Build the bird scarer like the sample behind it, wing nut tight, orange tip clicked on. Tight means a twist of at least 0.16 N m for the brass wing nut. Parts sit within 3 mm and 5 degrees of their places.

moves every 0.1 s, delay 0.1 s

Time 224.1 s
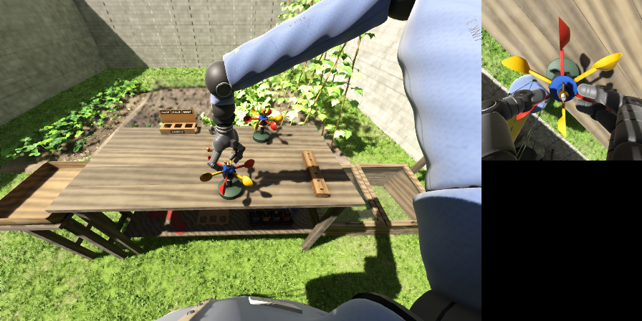C544 R486631371500600500569500573050t500462662i515534661m485535661e583495359

R499503499t500503496i500496499m500496499
Rt500503498i500495500m500494500
Rt500504499i500495500m500495500
Ri500495500m500495500
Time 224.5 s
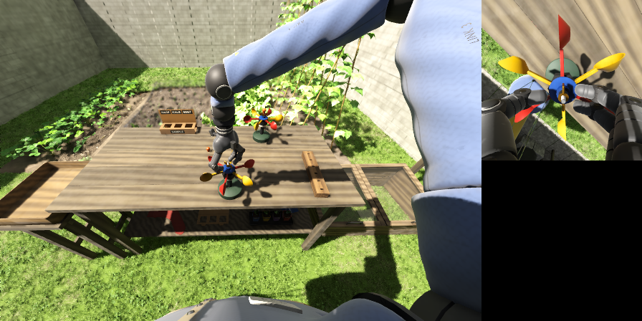C544 R486632371500600500569500573042t500465659i515530660m485529660e583496360

Rt500503500i500495500m500495500
Rt500506500i500495500m500495500
R499499499500501500500i500495500m500495500
R499499499500508500500t500505500i500495500m500495500
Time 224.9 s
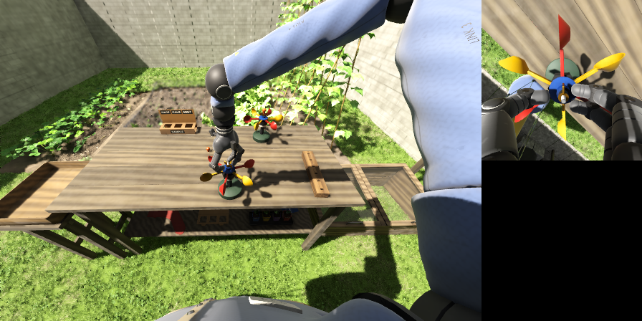C544 R486632371500600500569500572031t500470659i515524660m485524660e583496360

R499500499500516500500t500504500i500495500m500495500
R498500499500527500500t500504500i500495500m500495500e502507503
R498499500500537500500t500504500i500495500m500495500
R498499500500543500500t500505500i500495500m500499500
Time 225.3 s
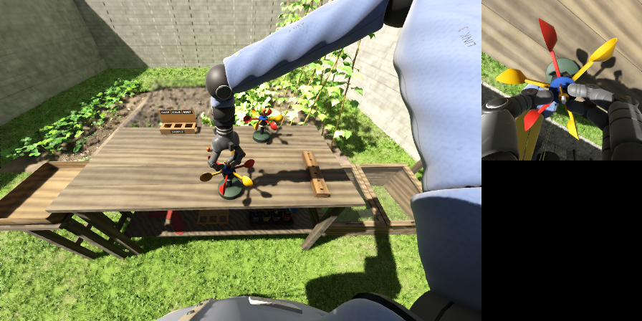C544 R486632371500600500588500548021t500475659i515518660m485519661e583498360

R499500499500546500500t500505500i500495500e505513505
R499500500500546500500t500505500i500495500m500500499
R498499500500546500500t500505499i500495500
R499500499500545500500t500505499i500500499e504513504
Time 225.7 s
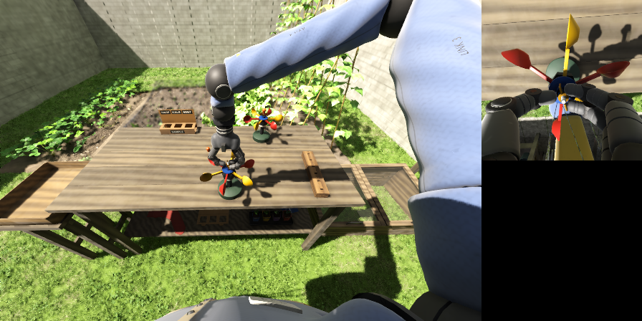C544 R486633372500600500598500482013t500481659i515513661m485520661e585503362

R499500499500542500500i500501499
R498499499500538500500t500501499i500497499m500497499
R498499499500533500500t500507495i500491496m500490495
R498500499500527500500t500513491i500486493m500484492e501507503
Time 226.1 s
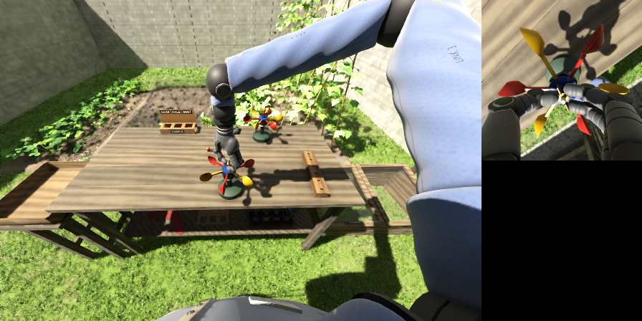C544 R486632372500600500570500429010t500484658i515511660m485521661e587507363

R498499499500521499500t500515490i500487493m500482491
R497498499500516499500t500515491
R497498499500511500500t500515491i500491495
R497498499501506500500
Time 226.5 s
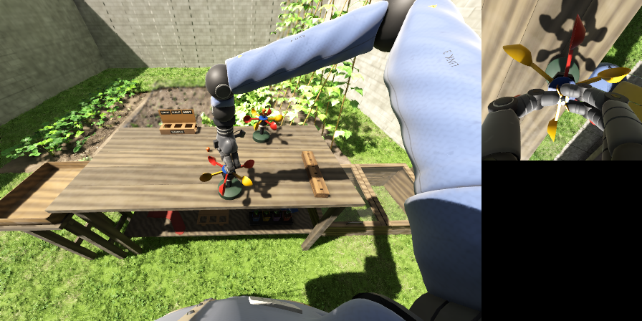C544 R486633372500600499548500412006t500485657i515507658m485521660e587510364

Rm500482491
hold
R497499500500501500500
Rt500511494i500493497m500486494
Rt500504498i500498499m500495498
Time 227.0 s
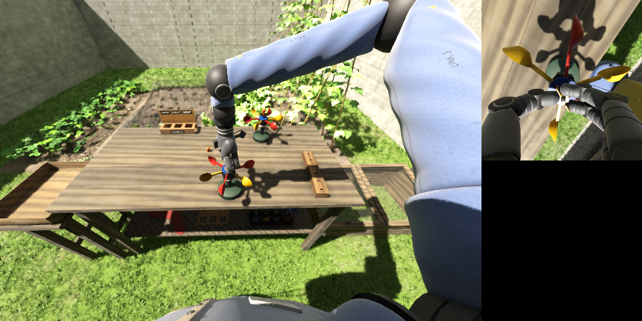C544 R486633372500600500546500411006t500485657i515507658m485521660e588510365

Rt500499500i500501500m500500501
Rt500498500i500502500m500501500
R498499499t500496500i500503500m500502500
Rt500496500i500503500m500503500
Rt500490500i500517500m500509499
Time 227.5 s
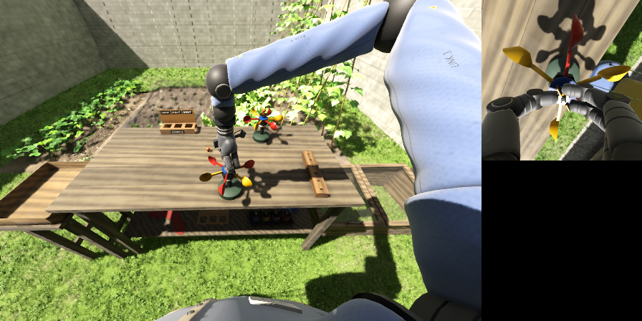C544 R486633372500600500545500411013t500482658i515510659m485524661e588510365

Rt500492501i500520501m500509499
Rm500505499
Ri500505501m500498500
Ri500498500m500494500
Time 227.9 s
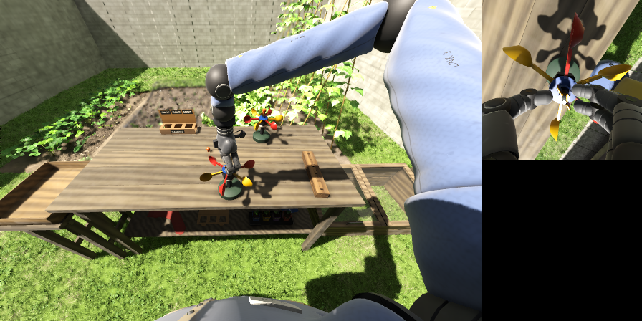C544 R486633372500600500545500410034t500474658i515527660m485532660e588510364

Rm500494500
Ri500498500
hold
hold
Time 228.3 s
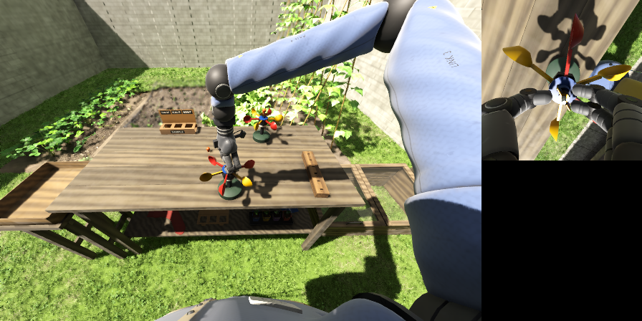C544 R486633372500600500545500410030t500473659i515526660m485526660e588510365

R498487499t500497500i500503500m500502500
R497476501
R491473513m500502500
R484478528e481478494
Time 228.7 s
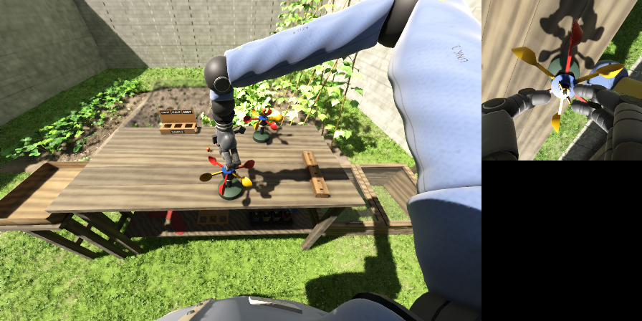C544 R485627373500600500545500411035t500471659i515528660m485528660e588507363

R476489542e467477496
R471498550e462493503
R470506553e462509510
R471511554e461515511
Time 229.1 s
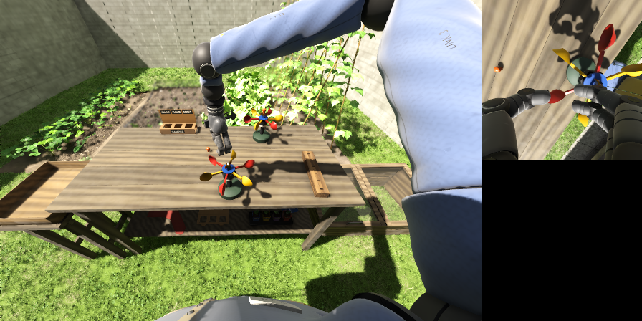C544 R475623392500600499545499411036t500470659i515529660m485528660e576500363

R472513553e458517510
R471515551e459527512
R473522548e459534513
R475533544
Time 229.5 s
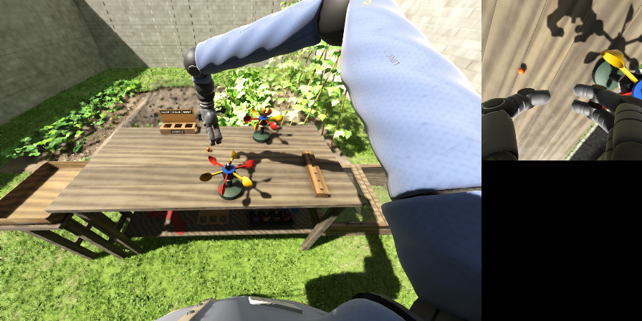C544 R463630415500600498545498410036t500470659i515529660m485528660e558507367

R476540542
R477542540
R478542540
R478541539
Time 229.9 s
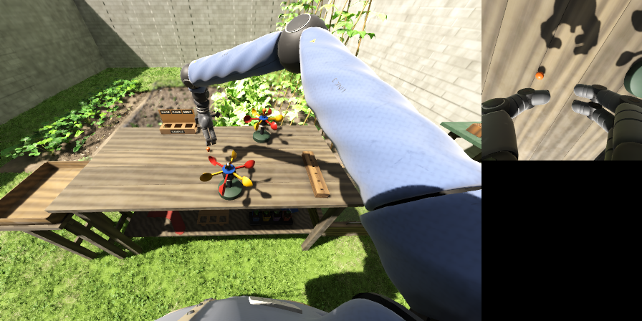C544 R453647434500600498545498410036t500470659i515529660m485528660e539523370

R480536534
R483529527
R491516515
hold
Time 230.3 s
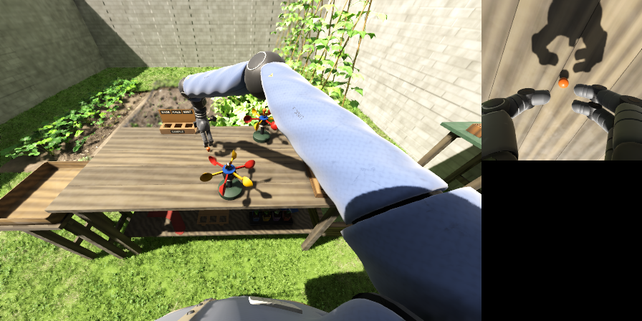C544 R445661448500600498545498410036t500470659i515529660m485528660e518540369

R501500499502500500500
hold
R501503498
R504516496
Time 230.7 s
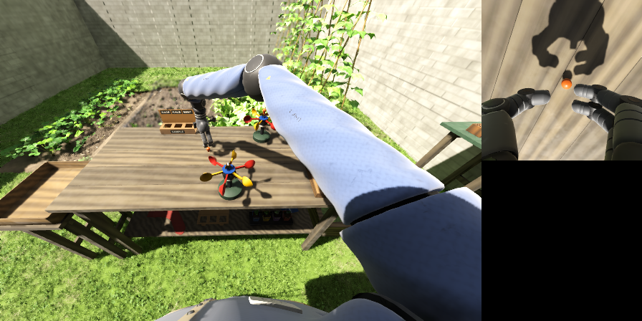C544 R445661448500600500545500411036t500470659i515529660m485528660e516542369

R507528495
R506528496e501529502
R502520498e499526502
R500510498
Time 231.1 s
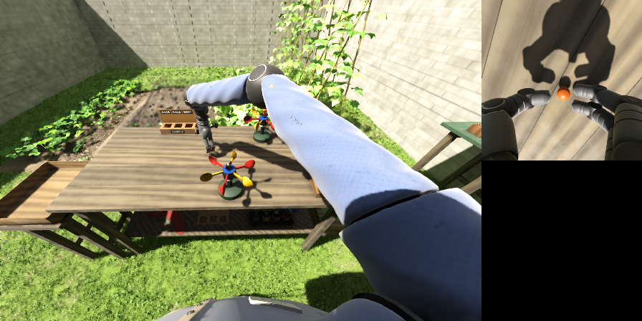C544 R447672447500600500545500411036t500470659i515529660m485528660e519548370

hold
R500498498
hold
hold
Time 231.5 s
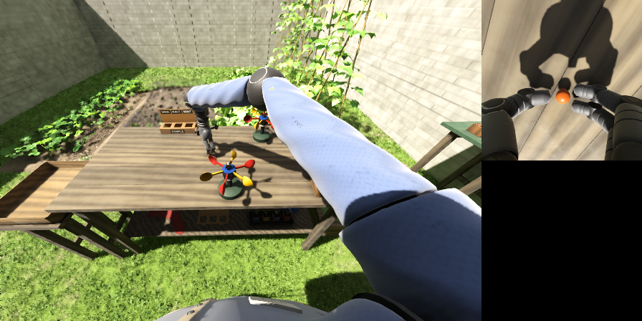C544 R447673447500600500545500411036t500470659i515529660m485528660e520550370

hold
Rt500507500i500495500m500495500
hold
Ri500495500m500495500
Ri500495500m500495500
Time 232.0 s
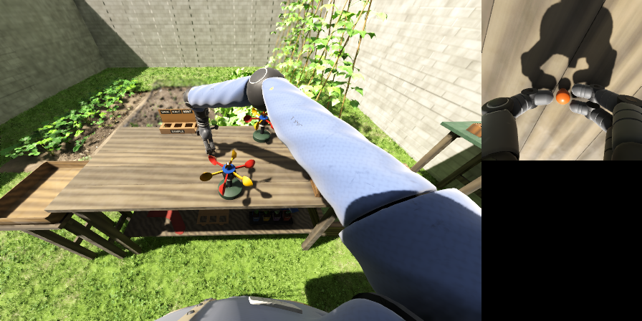C544 R447673447500600500545500411026t500476659i515525660m485524660e520550370

Rt500501500i500495500m500495500
Rt500502500i500495500m500495500
Rt500503500i500495500m500495500
Rt500504500i500495500m500495500
